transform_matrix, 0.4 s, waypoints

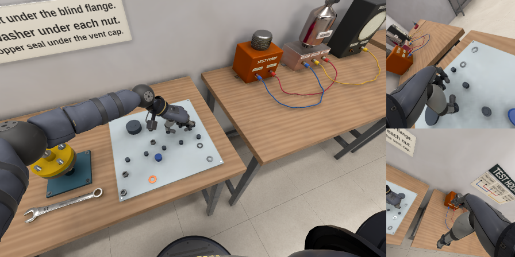R 479 -292 509, 0 0 -100, 100 0 0, 96, tips 15 -12 123, 21 106 124, 4 106 125, -13 107 122, -28 104 102. L 553 -34 26, 0 0 -100, -1 100 0, 20, tips 17 -23 107, 17 -71 108, 6 -44 74, -10 -40 66, -22 -39 60. Camera 124 -13 603, 60 -10 -79, -17 -99 0
right matrix: 0.000 1.000 -0.001 0.479 1.000 0.000 0.001 -0.292 0.001 -0.001 -1.000 0.509; gripper: 0.096; thumb: 0.015 -0.012 0.123; index: 0.021 0.106 0.124; middle: 0.004 0.106 0.125; ring: -0.013 0.107 0.122; little: -0.028 0.104 0.102
left matrix: -1.000 -0.012 0.001 0.553 -0.012 1.000 0.002 -0.034 -0.001 0.002 -1.000 0.026; gripper: 0.020; thumb: 0.017 -0.023 0.107; index: 0.017 -0.071 0.108; middle: 0.006 -0.044 0.074; ring: -0.010 -0.040 0.066; little: -0.022 -0.039 0.060

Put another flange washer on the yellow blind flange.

right matrix: 0.002 1.000 -0.001 0.479 1.000 -0.002 0.000 -0.292 0.000 -0.001 -1.000 0.509
left matrix: -0.899 -0.437 0.004 0.596 -0.437 0.899 0.001 -0.080 -0.004 -0.001 -1.000 0.030; index: 0.017 -0.072 0.108; little: -0.021 -0.039 0.059
